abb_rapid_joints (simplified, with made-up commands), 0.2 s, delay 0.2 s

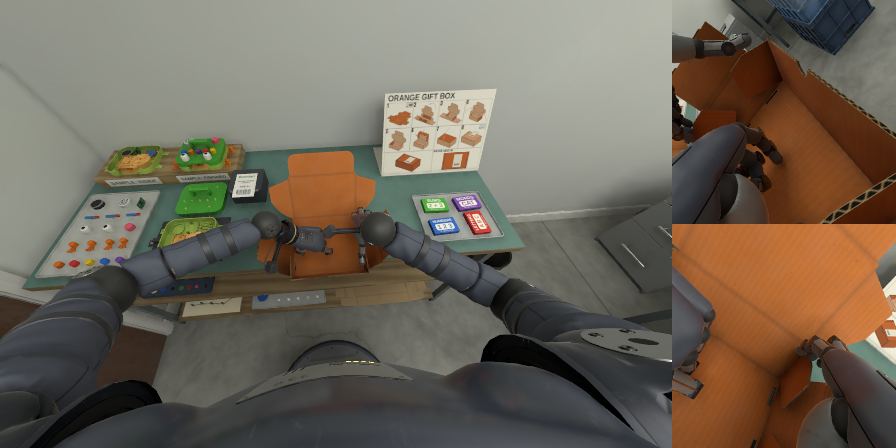R joints 25 30 -53 118 11 -90 60, 451 -110 75, -8 0 -100, 100 -6 -8, 96, tips 16 -36 106, 21 130 107, 4 132 107, -12 131 105, -31 125 83. L joints 47 33 -79 93 74 -45 -50, 456 26 12, 18 -3 -98, 11 99 -1, 42, tips 15 -8 119, 15 -86 120, 6 -44 74, -10 -40 66, -22 -39 59. Torso joints 770. Base. Head -6 56. Camera 119 -7 670, 56 -6 -83, -10 -99 0
T_ROB_R: MoveAbsJ [24.8,30.5,-52.6,117.6,10.5,-89.8,60.0], v10, fine, tool0;
T_ROB_R: g_MoveTo 96.0;
T_ROB_R: Set_thumb [15.5,-35.9,106.4];
T_ROB_R: Set_index [21.4,129.6,107.3];
T_ROB_R: Set_middle [4.2,132.4,106.7];
T_ROB_R: Set_ring [-12.3,131.0,104.6];
T_ROB_R: Set_little [-31.2,125.0,83.4];
T_ROB_L: MoveAbsJ [47.0,32.7,-78.8,92.7,73.9,-44.5,-50.0], v10, fine, tool0;
T_ROB_L: g_MoveTo 42.4;
T_ROB_L: Set_thumb [15.1,-7.6,118.5];
T_ROB_L: Set_index [15.0,-86.4,120.0];
T_ROB_L: Set_middle [6.1,-43.6,74.1];
T_ROB_L: Set_ring [-9.9,-40.1,65.7];
T_ROB_L: Set_little [-21.5,-39.0,59.5];
Set_torso [770.2];
Set_base [0.0,0.0,0.0];
Set_head [-6.0,55.9];

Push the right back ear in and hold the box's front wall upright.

T_ROB_R: MoveAbsJ [22.5,31.4,-53.0,120.6,9.8,-91.2,61.1], v80, fine, tool0;
T_ROB_R: Set_thumb [15.5,-35.8,106.4];
T_ROB_R: Set_index [21.5,129.6,107.3];
T_ROB_R: Set_middle [4.1,129.2,109.3];
T_ROB_R: Set_ring [-12.2,131.1,104.5];
T_ROB_R: Set_little [-31.2,125.0,83.3];
T_ROB_L: MoveAbsJ [46.9,32.0,-79.3,91.6,73.2,-45.0,-49.7], v30, fine, tool0;
T_ROB_L: g_MoveTo 43.9;
T_ROB_L: Set_thumb [15.4,-7.6,118.5];
T_ROB_L: Set_index [16.1,-89.1,121.3];
T_ROB_L: Set_middle [6.1,-43.6,74.6];
T_ROB_L: Set_ring [-10.0,-40.1,65.8];
T_ROB_L: Set_little [-21.1,-39.0,59.8];
